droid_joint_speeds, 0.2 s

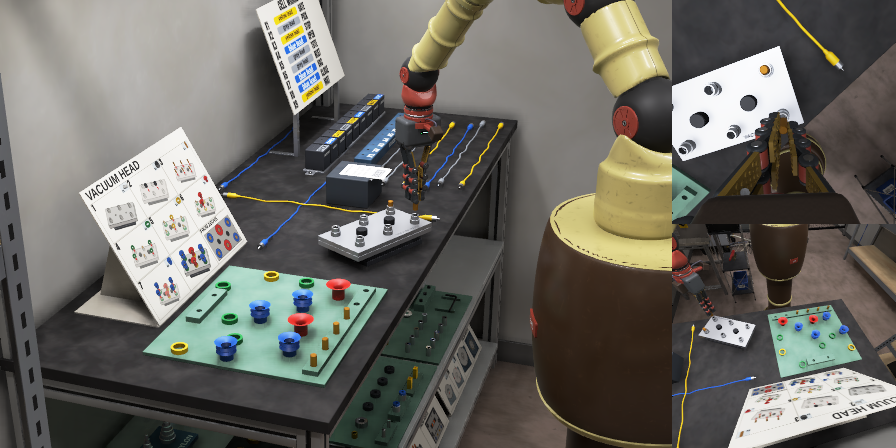R joints 60 42 30 67 0 41 2, 376 -592 120, 0 0 -100, -88 -47 0, 9. Torso joints 414. Camera 510 1630 1006, 2 -92 -40, -100 -2 -1

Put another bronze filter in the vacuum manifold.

[0.00, 0.01, 0.01, 0.00, 0.00, -0.01, 0.00, 1.00, 0.000]
